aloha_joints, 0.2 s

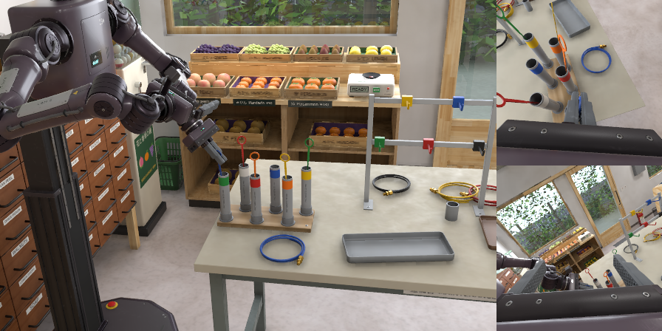R joints 14 67 2 94 -60 54 -110, 505 -280 1329, 27 96 -7, 87 -28 -42, 110. L joints 35 28 -71 109 -19 -73 -110, 487 -13 1035, 65 -11 -75, -35 -92 -16, 2. Torso joints 920. Base. Camera 908 -1516 1723, -20 89 -42, 98 20 -4
[0.612, 0.493, -1.234, 1.898, -0.325, -1.274, -1.922, 0.02, 0.241, 1.175, 0.040, 1.649, -1.043, 0.950, -1.927, 1.00, 0.920, 0.000, 0.000, 0.000]

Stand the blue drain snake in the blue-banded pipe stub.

[0.535, 0.466, -1.095, 1.942, -0.417, -1.323, -1.936, 0.00, 0.238, 1.175, 0.043, 1.650, -1.043, 0.950, -1.927, 1.00, 0.920, 0.000, 0.000, 0.000]
